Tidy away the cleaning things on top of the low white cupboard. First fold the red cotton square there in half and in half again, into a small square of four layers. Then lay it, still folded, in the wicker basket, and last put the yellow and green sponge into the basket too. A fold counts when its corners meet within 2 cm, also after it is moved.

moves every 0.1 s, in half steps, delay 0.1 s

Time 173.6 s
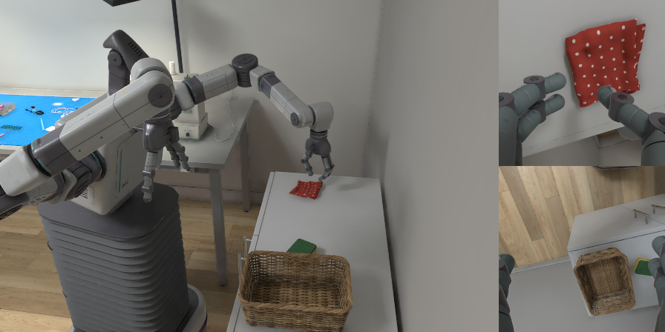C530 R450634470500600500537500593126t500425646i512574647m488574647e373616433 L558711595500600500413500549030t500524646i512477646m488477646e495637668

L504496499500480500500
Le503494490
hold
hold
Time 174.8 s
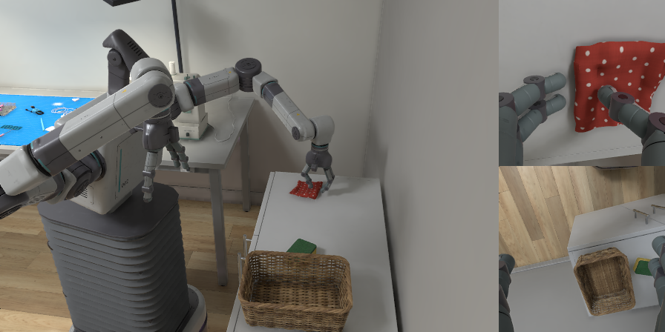C530 R450634470500600500537500593126t500425646i512574647m488574647e373616433 L557724593500600500409500541030t500524646i512477646m488477646e497642666

L497508501
hold
hold
hold
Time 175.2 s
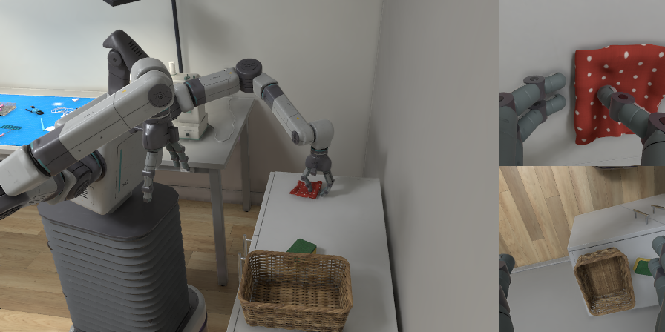C530 R450634470500600500537500593126t500425646i512574647m488574647e373616433 L557726593500600500409500541030t500524646i512477646m488477646e497641665

hold
L497498501t500495500i500504500m500504500
L492498504
L490498505t500495500i500504500m500505500
L490498505t500495500i500504500m500505500
L492498504t500495500i500504500m500504500
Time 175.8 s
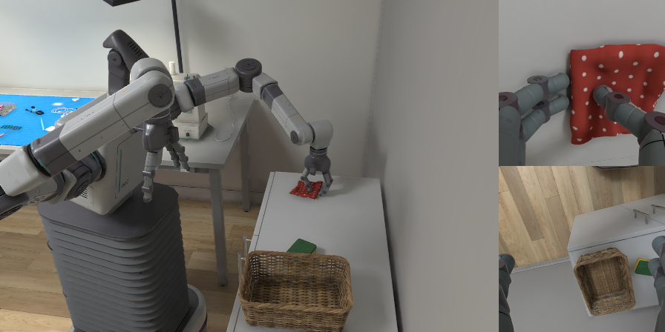C530 R450634470500600500537500593126t500425646i512574647m488574647e373616433 L556726594500600500409500541020t500518645i512481646m488481646e496641667

L492500504t500496500i500504500m500505500
L491500503t500496500i500504500m500505500
L491502503t500496500i500504500m500505500
L492502504t500496500i500504500m500505500
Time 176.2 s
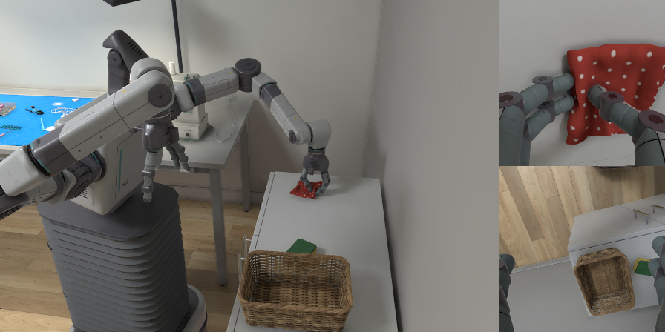C530 R450634470500600500537500593126t500425646i512574647m488574647e373616433 L555726595500600500409500541010t500513645i512485646m488486647e496642668

L492502504t500496501i500505500m500505500
L492502504i500505500m500505500
L492502504t500496501i500505500m500506500
Lt500495500i500506499m500506499
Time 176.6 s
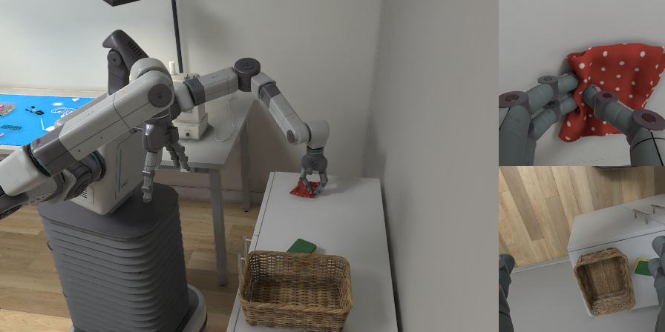C530 R450634470500600500537500593126t500425646i512574647m488574647e373616433 L553726595500600500409500541000t500507645i512490647m488491647e495642669

Lt500495500i500506499m500507499
Lt500500499i500506500m500507499
Li500506500m500503499
Lt500500499i500507499
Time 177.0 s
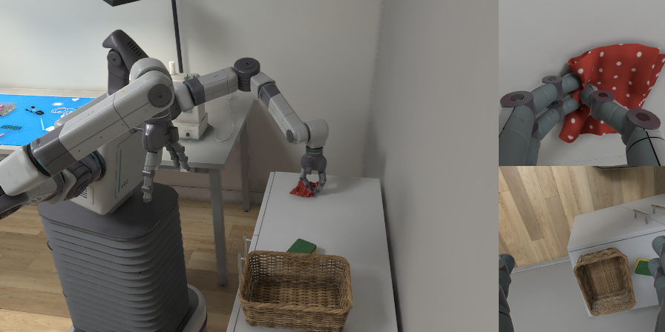C530 R450634470500600500537500593126t500425646i512574647m488574647e373616433 L553726595500600500409500541000t500507646i512492648m488493648e495642669

Lt500496499i500503498m500505498
Lt500493497i500505497m500507497
Lt500490496i500507496m500510496
Lt500490496i500508496
hold
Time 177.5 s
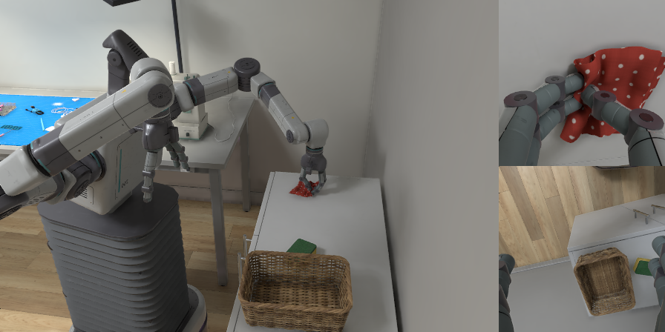C530 R450634470500600500537500593126t500425646i512574647m488574647e373616433 L553726595500600500409500541000t500507645i512494647m488494647e495642669

hold
L497480501500502500500
L497452497500504500500
L497424482499514497500
L491412468497528495500e499470489
L488414450496542492500e505468476
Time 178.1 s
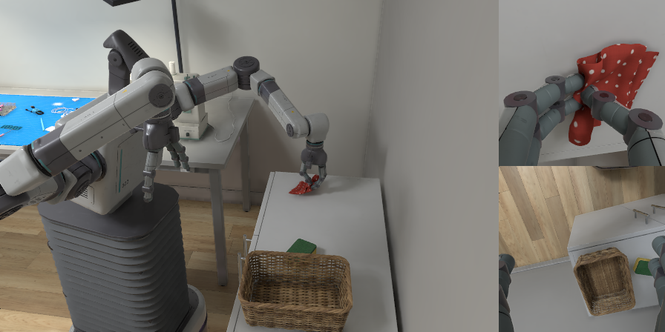C530 R450634470500600500537500593126t500425646i512574647m488574647e373616433 L553713592502600499414502551000t500507645i512494647m488494647e494638669

L488424438496552492500e511472466
L487434429499558491500
L488438429499558489500
L486442431499558489500
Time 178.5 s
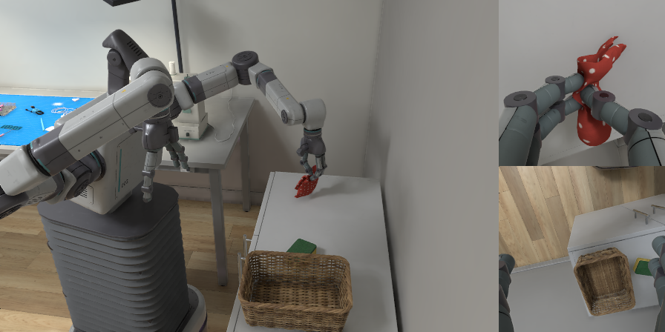C530 R450634470500600500537500593126t500425646i512574647m488574647e373616433 L550699577507600496440508580000t500507645i512494647m488494647e496632663

L485442433500558487500
L486442431500558487500e511476457
L487446429500558487500e511476451
L485454426502558486500e510480449
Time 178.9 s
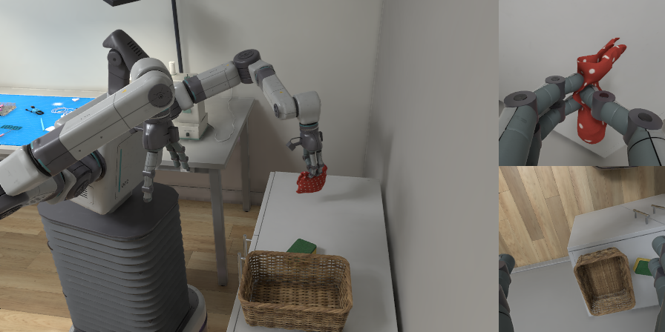C530 R450634470500600500537500593126t500425646i512574647m488574647e373616433 L548689565512599492474511596000t500507645i512494647m488494647e498628655

L484464424503558484500e513488445
L485474422505558485500e512492441
L485484420505556485500e513496439
L483494413505558485500e510496434
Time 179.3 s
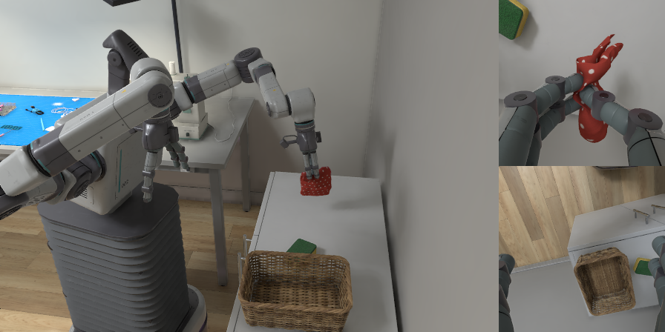C530 R450634470500600500537500593126t500425646i512574647m488574647e373616433 L546683548519598489517508598000t500507645i512494647m488494647e500625644

L484500416507556483500
L483502413508556482500
L483500413508556482500
L484500411508556482500
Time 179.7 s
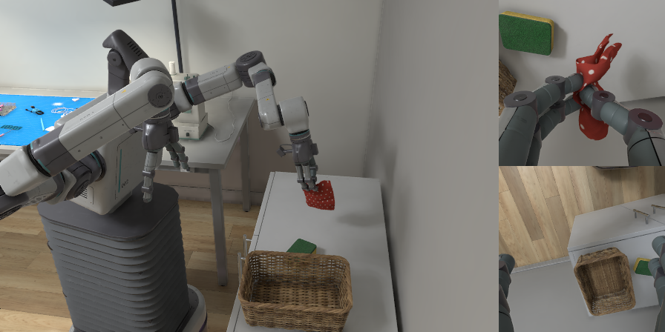C530 R450634470500600500537500593126t500425646i512574647m488574647e373616433 L543683529525596485555499583000t500507645i512494647m488494647e501626629

L483502413510556482500e497504422
L483502413510556480500e494504419
L483500415513554479500e490506419
L483500415513554479500e487510421
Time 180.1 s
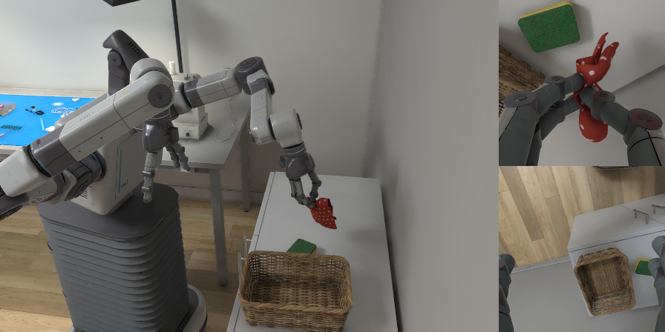C530 R450634470500600500537500593126t500425646i512574647m488574647e373616433 L540684510531593482582484554000t500507645i512494647m488494647e500626614

L485498414513554479500e481508419
L484504416515554479500
L484500416515554479500
L481500412515554478500
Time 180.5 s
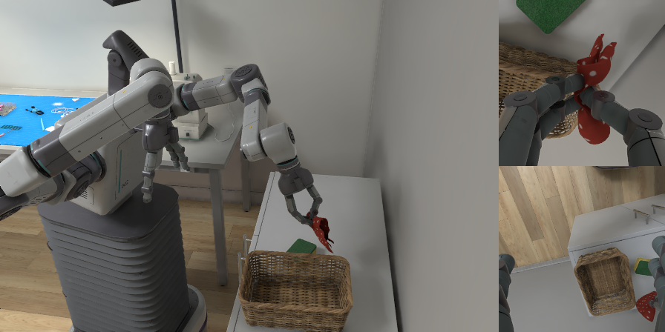C530 R450634470500600500537500593126t500425646i512574647m488574647e374616433 L537685492536591479593467517000t500507645i512494647m488494647e495628597

L483500413516552476500
L484502416516550476500e456520411
L486500418518550476500e448522417
L486498431515544479500e452524424
